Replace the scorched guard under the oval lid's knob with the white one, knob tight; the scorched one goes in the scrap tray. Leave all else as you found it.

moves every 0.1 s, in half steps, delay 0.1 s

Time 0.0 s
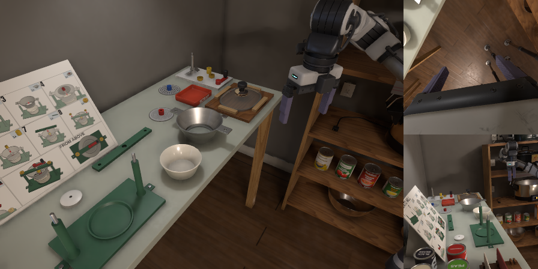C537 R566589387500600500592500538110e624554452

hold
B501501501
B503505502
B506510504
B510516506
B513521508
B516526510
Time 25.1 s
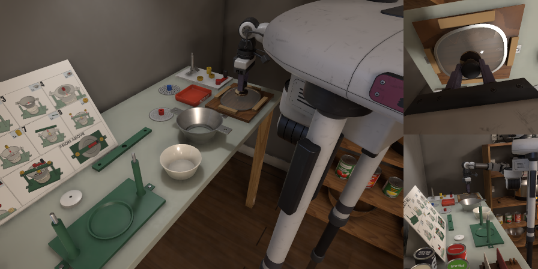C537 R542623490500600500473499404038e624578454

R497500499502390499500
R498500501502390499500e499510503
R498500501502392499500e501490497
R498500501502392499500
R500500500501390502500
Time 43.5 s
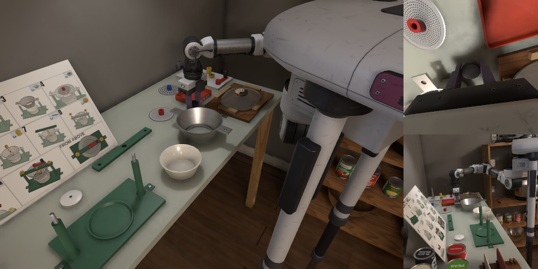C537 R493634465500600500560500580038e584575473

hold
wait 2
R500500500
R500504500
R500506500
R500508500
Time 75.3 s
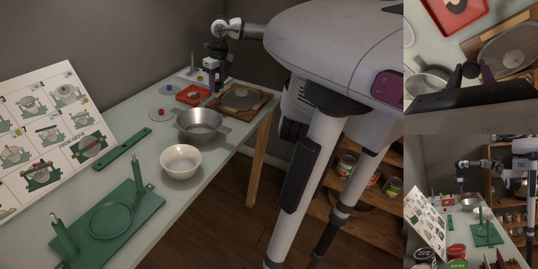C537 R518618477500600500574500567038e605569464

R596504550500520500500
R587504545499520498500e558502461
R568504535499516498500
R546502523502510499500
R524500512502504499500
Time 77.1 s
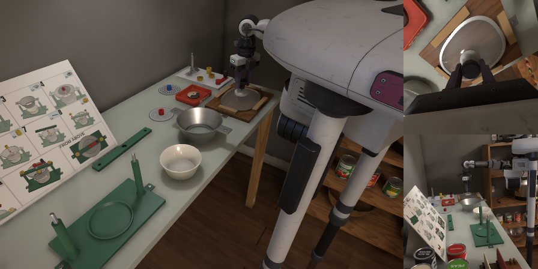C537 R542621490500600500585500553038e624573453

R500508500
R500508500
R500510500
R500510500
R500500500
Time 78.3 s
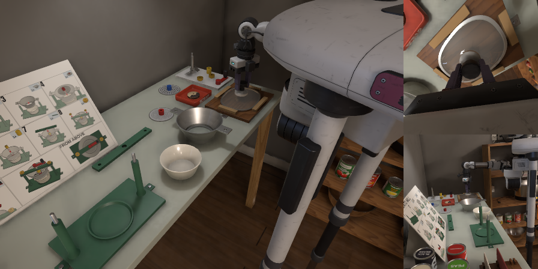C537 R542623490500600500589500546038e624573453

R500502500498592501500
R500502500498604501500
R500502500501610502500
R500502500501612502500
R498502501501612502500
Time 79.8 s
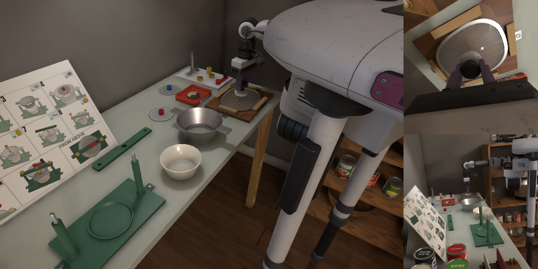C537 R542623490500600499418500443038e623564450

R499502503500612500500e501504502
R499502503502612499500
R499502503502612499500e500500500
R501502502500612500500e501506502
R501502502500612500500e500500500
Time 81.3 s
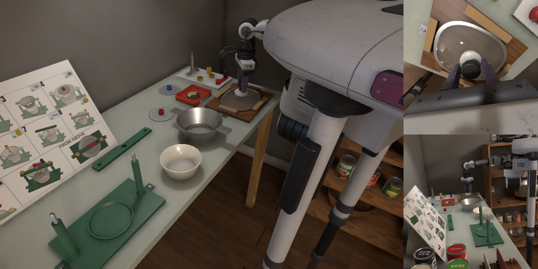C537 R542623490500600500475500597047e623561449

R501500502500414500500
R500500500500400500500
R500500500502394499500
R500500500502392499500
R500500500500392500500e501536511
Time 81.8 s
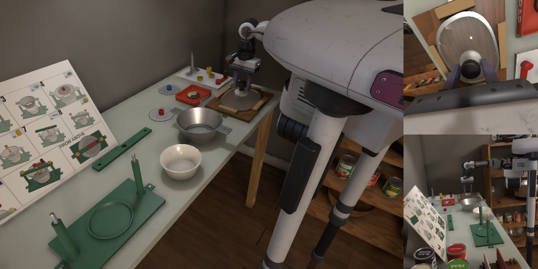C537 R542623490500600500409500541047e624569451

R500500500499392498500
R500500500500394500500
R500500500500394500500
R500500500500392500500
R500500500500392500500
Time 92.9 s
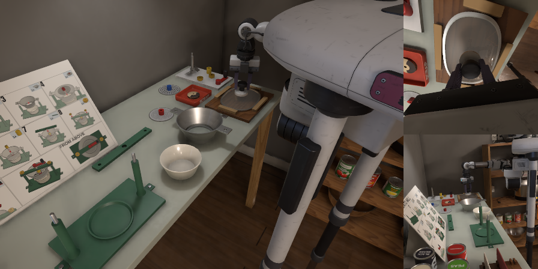C537 R542623490501600500595499469038e624569452

R498500501501606502500
R498500501501608502500
R498500501501608502500
R498500501501608502500e501486493
R500502500503608501500e503508501
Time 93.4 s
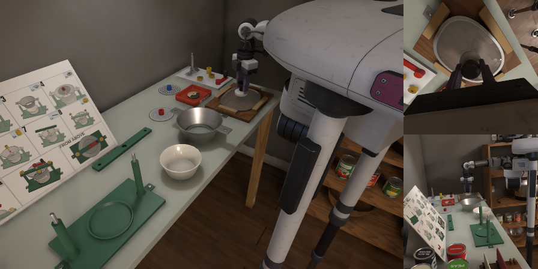C537 R542623490500600499527499404038e623563450

R500502500503606501500e504512503
R500502500503606501500
R500502500503608501500e502502499
R500502500502608499500e501506502
R498502501502608499500e497494499
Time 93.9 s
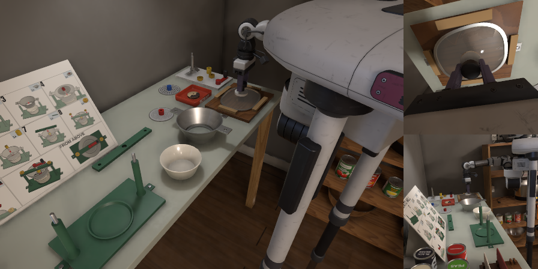C537 R542623490500600499434499425038e624564450

R500502500502608499500e498500501
R500502500500608500500
R500502500500606500500e498500501
R500502500500606500500e499504503
R500502500500608500500e498500501
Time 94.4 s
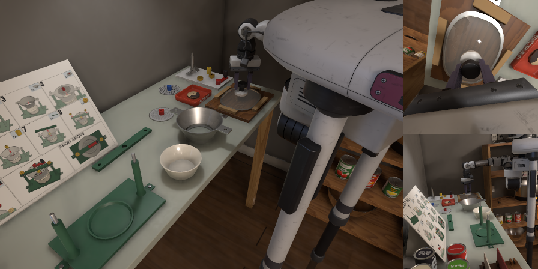C537 R542623490500600500401500513038e624564450

R500502500500608500500e499506503
R500502500500608500500e498500501
R500502500500606500500e496490497
R500502500500594500500e499504503
R500502500500576500510
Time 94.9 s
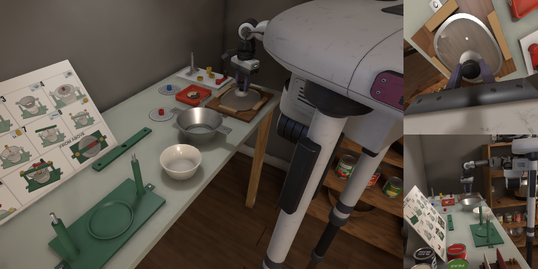C537 R542623490500600500455500590038e623564450

R500502500500546500509e501504502
hold
hold
R500498500500494500500
R500498500500468500500
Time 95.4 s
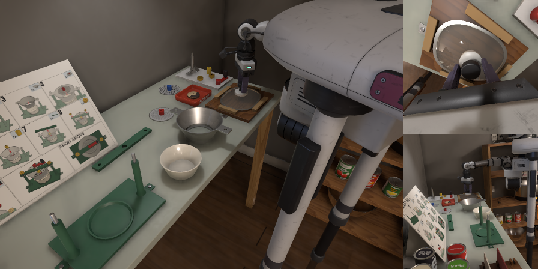C537 R542624490500600500482500598047e623564450

R498500501500440500500
R498500501500414500500
R500500500500400500500
R500500500500394500500
R500500500500392500500
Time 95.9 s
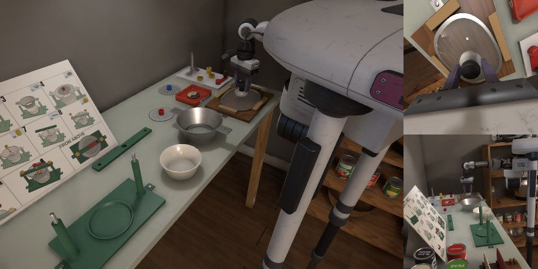C537 R542624490500600500424500565047e624570452

R500500500500392500500
R502500499500392500500
R500500500500394500500
R500500500500394500500e497528508
R500500500502392499500
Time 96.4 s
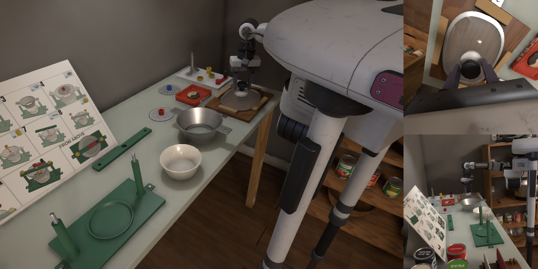C537 R542623490500600500404500472047e624578454

R501500502502392499500e500498500
R500500500500392500500
R500500500500392500500
R500502500500392500500e499494498
R500500500500394500500e500482496
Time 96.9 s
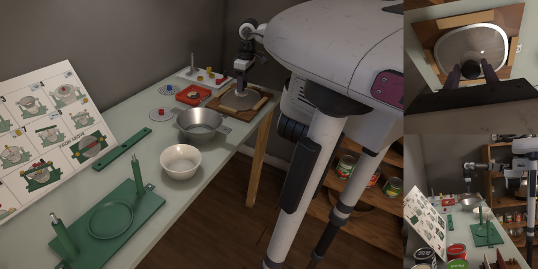C537 R542624490500600500472500404047e624579454

R500498500500394500500
R500500500500392500500
R500500500500392500500e499492498
R500500500500392500500
R500498500502392499500e498500501
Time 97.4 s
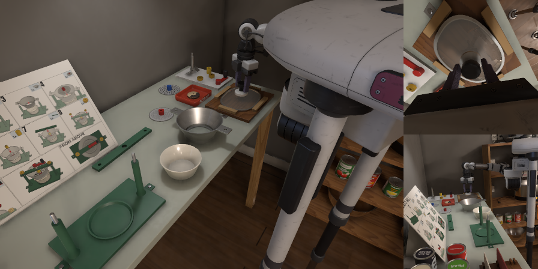C537 R542623490500600500565500424047e624578454

R500500500500392500500
R500500500500394500500e499490498
R500500500500394500500
R500500500502392499500
R500500500500394500500
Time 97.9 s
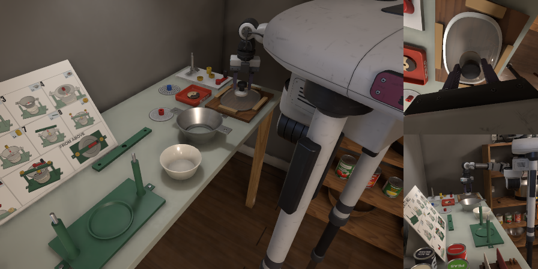C537 R542623490500600500599500512047e624580454

R500500500499406498500
R500500500499424498500
R500500500500454500500
hold
hold
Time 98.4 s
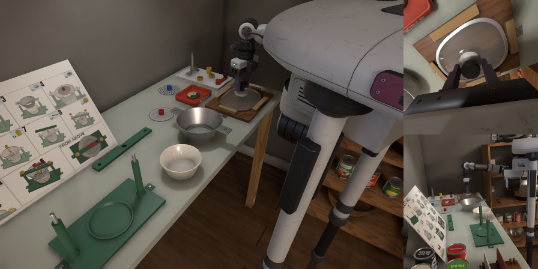C537 R542623490500600500571500571047e624583455

R500500500500500500481
hold
hold
hold
hold
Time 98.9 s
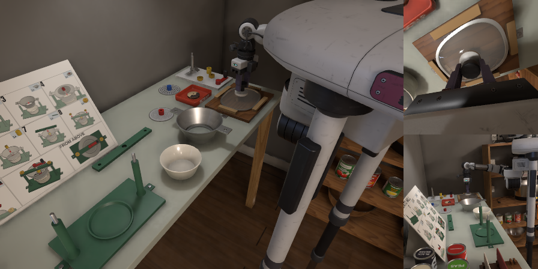C537 R542623490500600500571501571038e624583455

hold
R500500500502532499500e503466492
R500500500502564499500e503440485
R500500500500588500500
R500500500500600500500
R500500500500606500500
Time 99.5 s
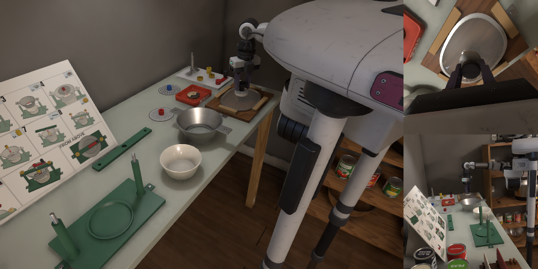C537 R542623490500600500598500519038e624574453

R500500500500608500500
R500502500500608500500e497478495
R500502500500608500500
R500502500500608500500
R498502501500608500500
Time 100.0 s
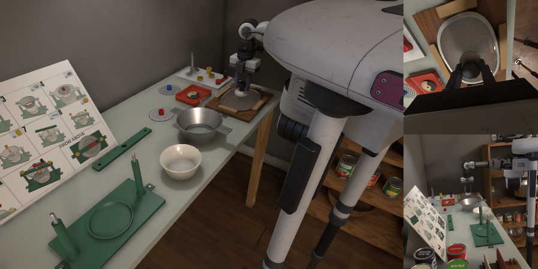C537 R542623490500600500570500428038e624567451

R498502501500608500500
R498502501500608500500e498488496
R500502500500608500500e502512504
R500502500500606500500e503516505
R498502501501606502500
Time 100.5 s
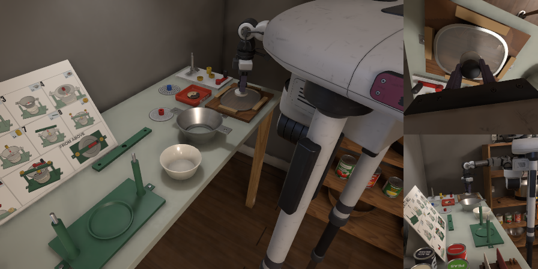C537 R542623490500600500478500402038e623564450

R498502501501608502500e500500500
R498502501500608500500e501504502
R500502500500608500500e500500500
R500502500500608500500e501506502
R500502500500608500500
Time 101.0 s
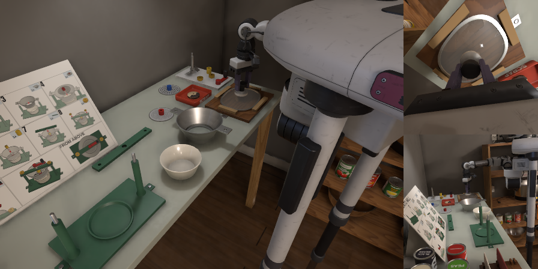C537 R542623490500600500406500465038e623564450

R500502500500608500500e500500500
R500502500501608502500e503506501
R500502500501608502500
R500502500501608502500e502502499
R500502500501608502500e503508501
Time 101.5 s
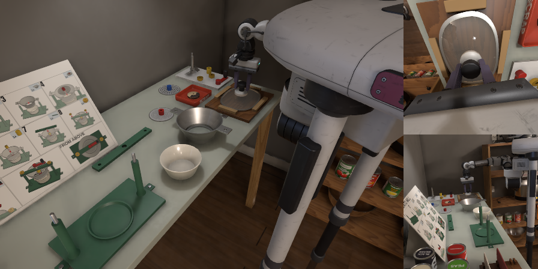C537 R542624490500600500420500559038e623563450

R498502501501604502500e501498497
R498502501501594502500e503508501
R500502500501578502510e504514503
R500502500501546502509
hold
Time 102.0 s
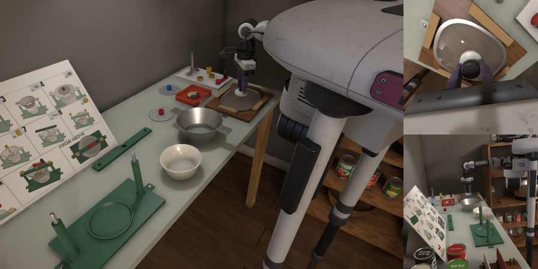C537 R542624490500600499481501598038e623564450

hold
hold
hold
R500498500500494500500
R500500500500470500500
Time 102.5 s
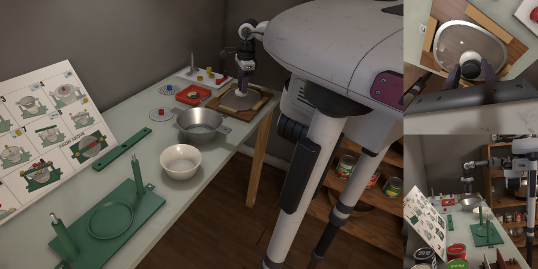C537 R542624490500600500481500598047e624564450

R498500501500440500500
R498500501500414500500
R500500500502400499500
R500500500500394500500
R500500500500392500500
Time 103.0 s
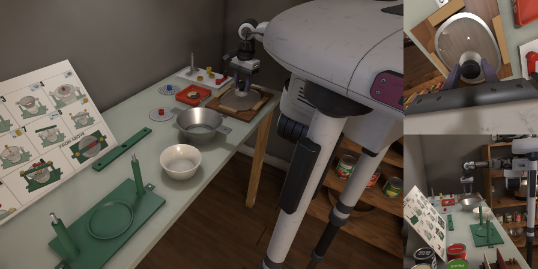C537 R542624490500600500418500557047e624570452

R500500500500392500500
R502500499502392499500
R500500500500392500500e500532509
R500500500500394500500
R500502500500394500500
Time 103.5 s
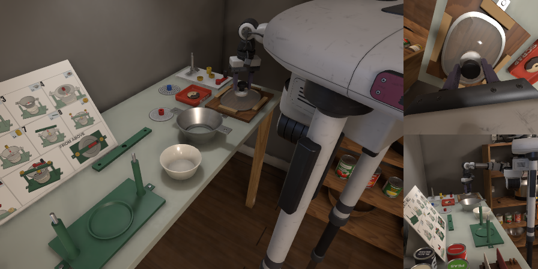C537 R542624490500600500407500462047e624578454

R500502500500392500500e499492498
R500500500500392500500
R500498500502392499500
R500500500500392500500e500500500
R500500500500392500500e500484496
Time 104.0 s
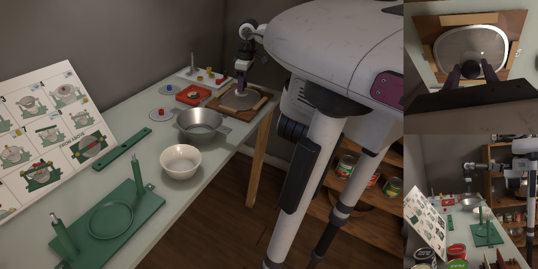C537 R542624490500600500481500402047e624579454

R500500500500394500500
R500500500500394500500
R501500502500392500500e500496500
R500500500500392500500e501488497
R500500500500392500500
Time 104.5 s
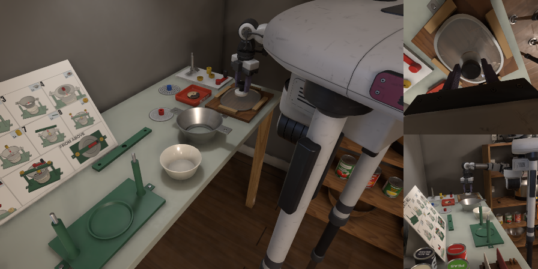C537 R542623490500600500572500430047e624577454

R500502500500392500500
R500500500500394500500e499490498
R499500498500394500500
R500498500502392499500e498500501
R500500500500394500500
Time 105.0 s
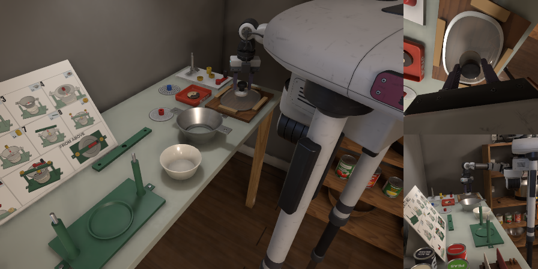C537 R542624490500600500598500521047e624579454

R500500500500406500500
R500500500500422500500
R500500500500454500500
R500500500
hold
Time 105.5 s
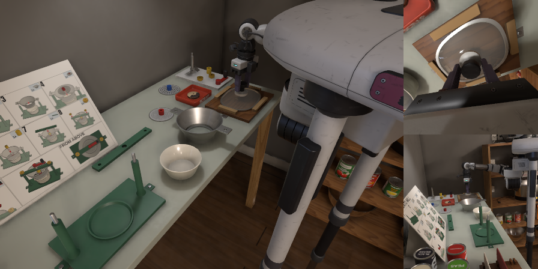C537 R542624490499600500571501570047e624582455

R500500500502500499481
hold
R500500500
hold
hold
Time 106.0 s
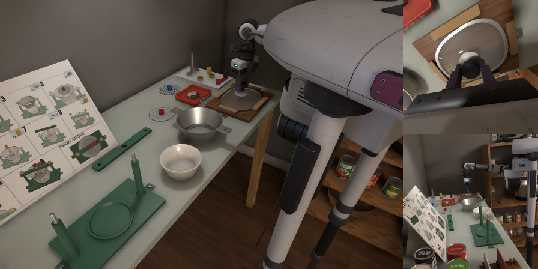C537 R542624490500600501571500570038e624582455

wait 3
R500502500498532501500
R500502500498566501500
R500502500498590501500
R500502500498604501500
R500502500498610501500
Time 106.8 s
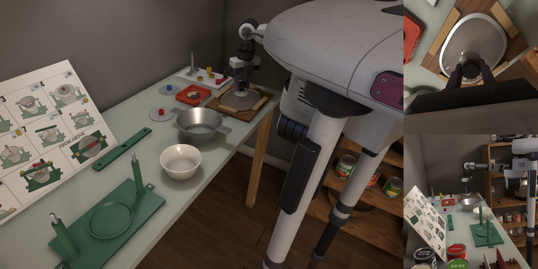C537 R542624490500600500599500517038e624578454

R500502500500610500500
R500502500500610500500
R500502500501610502500
R500502500501610502500
R500502500501610502500
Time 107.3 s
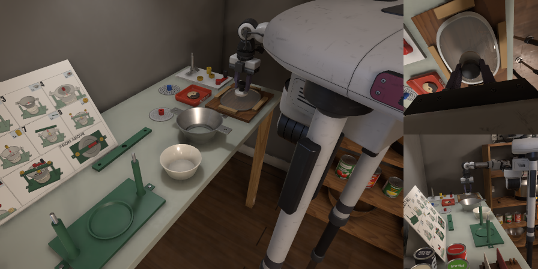C537 R542624490500600500567499425038e624571452

R500502500501612502500
R500502500501612502500
R498502501501610502500
R500502500502610499500e498486496
R500502500502610499500e500500500
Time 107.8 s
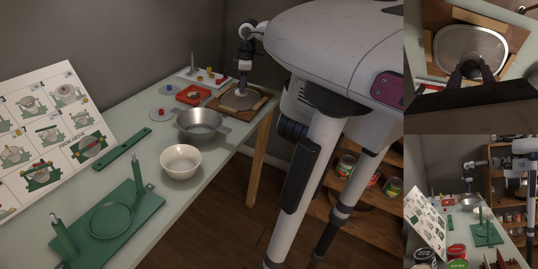C537 R542624490500600499471499404038e623564450

R500502500500610500500e499496498
R500502500500610500500e501506502
R500502500500610500500
R500502500500610500500e498500501
R500502500500610500500e499508503
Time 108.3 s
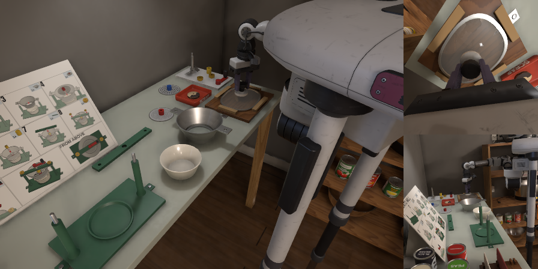C537 R542624490500600500404500474038e623563450

R500502500500598500500
R500502500500584500500e496488497
R500502500500574500500e500510504
R500502500500570500500
R498502501500564500500e498498501
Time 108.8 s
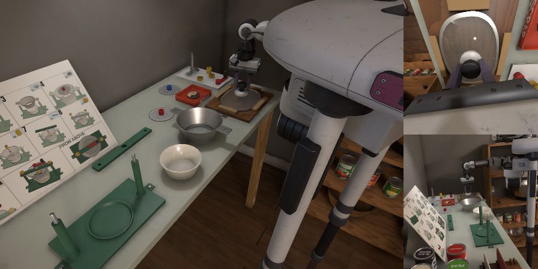C537 R542624490500600500412500548038e623564450

R498502501500558500500
R500502500500550500500e500498500
R500502500500544500500e503518505
R500502500500536500500
R501502502500530500500e501508502
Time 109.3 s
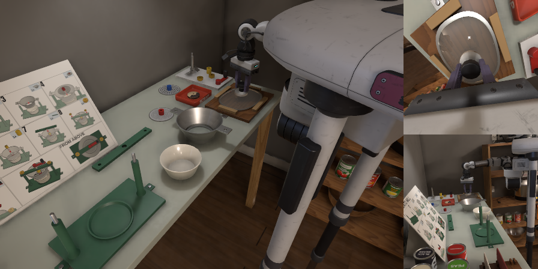C537 R542624490500600500440500580038e623565450

R501502502500518500500
hold
R501502502500504500500
hold
R501502502500504500528
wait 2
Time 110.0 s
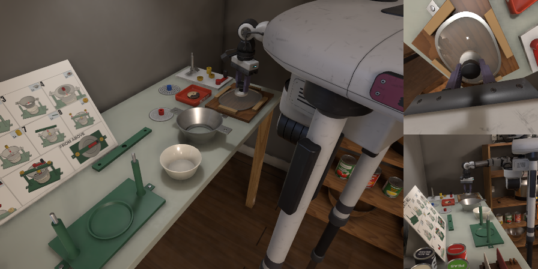C537 R542624490500600500446500584038e624565450

hold
hold
hold
R498496501
R498480501
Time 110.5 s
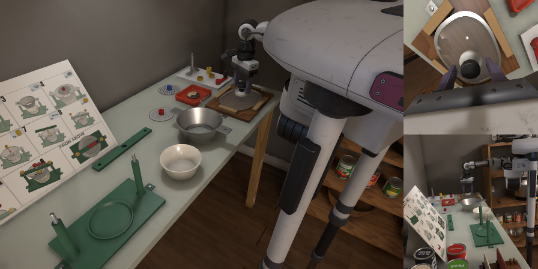C537 R542624490500600500447500585066e623565450

R499460498
R499438498
R500424500
R500422500
R499428498
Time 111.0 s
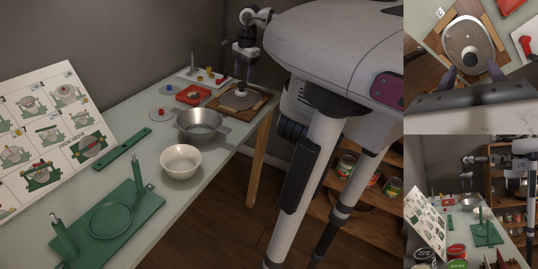C537 R542608490500600500447500585066e622558448

R499446498
R500464500
R500482500
R500494500
hold
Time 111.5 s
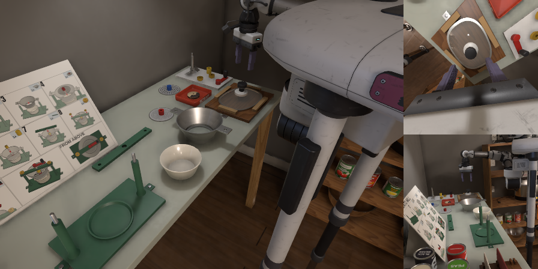C537 R542599490500600500447500585066e620554447

hold
hold
hold
hold
hold
